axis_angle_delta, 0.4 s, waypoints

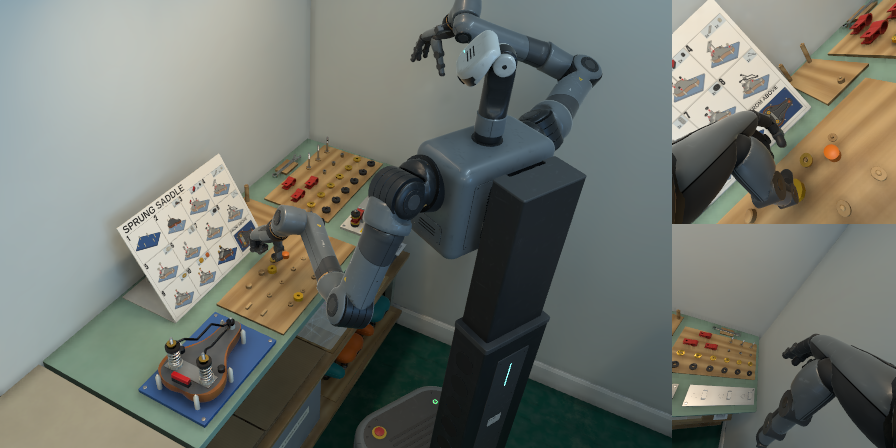R 551 -254 500, 0 0 -100, 100 0 0, 96, tips 17 -13 122, 29 106 123, 6 107 125, -18 107 121. L 499 323 50, 0 -1 -100, -95 -32 0, 19, tips 17 -22 108, 26 -71 109, 6 -44 75, -13 -40 66. Base. Camera -789 952 1287, 65 -44 -62, -54 -84 3

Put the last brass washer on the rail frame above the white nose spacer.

right position: 0.0 0.1 0.0
left position: 0.7 -1.7 -3.2; rotation: -0.01 -0.06 1.00 0.5; gripper: 1.9; thumb: 0.0 0.0 0.0; index: 0.0 0.0 0.0; middle: 0.0 0.0 0.0; ring: 0.0 0.0 0.0
base: 0.0 0.0 0.0
